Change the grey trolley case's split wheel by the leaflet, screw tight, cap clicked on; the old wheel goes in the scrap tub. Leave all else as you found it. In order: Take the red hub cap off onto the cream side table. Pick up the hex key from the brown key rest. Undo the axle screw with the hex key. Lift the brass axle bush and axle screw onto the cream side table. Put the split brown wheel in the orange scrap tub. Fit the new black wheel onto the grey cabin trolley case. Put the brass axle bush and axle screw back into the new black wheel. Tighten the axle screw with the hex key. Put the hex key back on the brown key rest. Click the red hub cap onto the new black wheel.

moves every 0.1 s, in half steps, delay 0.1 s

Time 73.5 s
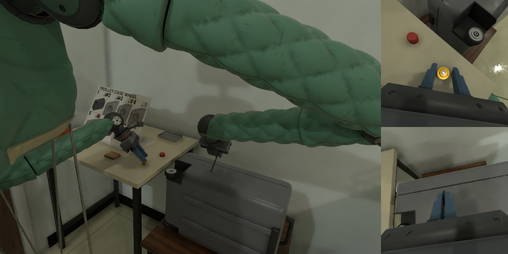C521 R536611469528577558590500456004e585521340 L456632490562578502504500400033e340614395

L498498500500500500466
hold
hold
hold
hold
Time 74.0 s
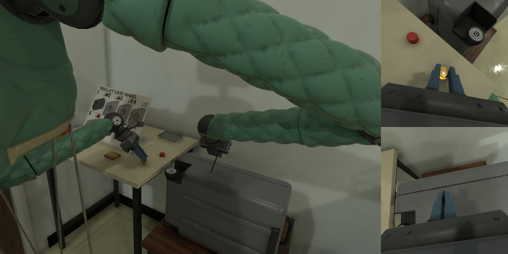C521 R536611469528577558590500456004e585521340 L456632490562578502504500400017e340614395

hold
L496492497
L496468497
L502440498e511498520
L522424489500502500500e526496526
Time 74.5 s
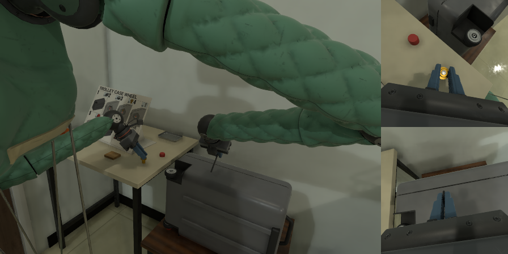C521 R536611469528577558590500456004e585521340 L456626490562578503504500400017e341613396

L544428474500506500500e543496525
L570454462500512500500e556496520
L590480455500514498500e562496515
L594494451500514498500e563494511
